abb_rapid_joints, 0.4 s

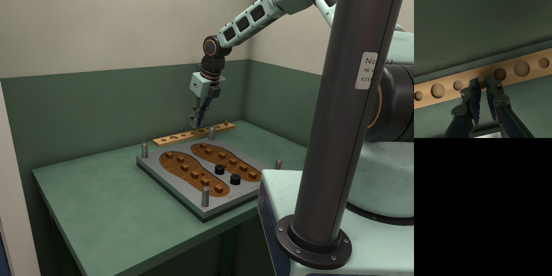R joints -2 57 36 78 -40 39 11, 646 283 908, 25 18 -95, 61 -80 0, 11. Torso joints 399. Base. Camera -376 280 1284, 92 -3 -39, -1 -100 5
MoveAbsJ [-1.6,57.0,35.8,78.2,-40.2,38.7,10.6], vmax, fine, tool0;
g_MoveTo 10.8;
Set_torso [398.7];
Set_base [0.0,0.0,0.0];

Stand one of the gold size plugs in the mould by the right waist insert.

MoveAbsJ [7.2,53.9,37.7,84.3,-39.2,37.1,5.2], vmax, fine, tool0;
g_MoveTo 0.0;
